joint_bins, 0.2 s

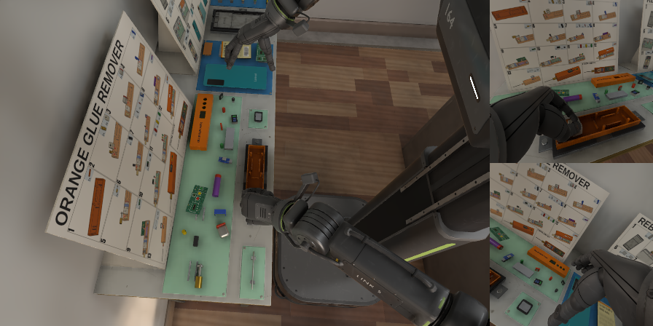R joints -10 61 -27 130 19 -52 61, 375 -227 144, 0 21 -98, 100 0 0, 81, tips 13 -10 103, 18 89 104, 3 90 105, -11 90 102, -24 88 86. L joints -16 24 -33 107 7 -29 57, 348 41 40, 5 -62 -78, -100 -8 0, 0, tips 13 -31 103, 15 -44 103, 5 -37 54, -9 -36 48, -18 -35 44. Torso joints 921. Base. Camera 369 298 687, 1 -45 -89, -100 -6 2

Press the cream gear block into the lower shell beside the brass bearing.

128 128 128 128 128 128 128 255 128 128 128 128 128 128 128 128 128 128 128 128 128 128 128 128 128 128 128 128 128 128 0 128 127 128 128 128 128 128 128 127 128 128 127 128 128 127 128 128 128 128
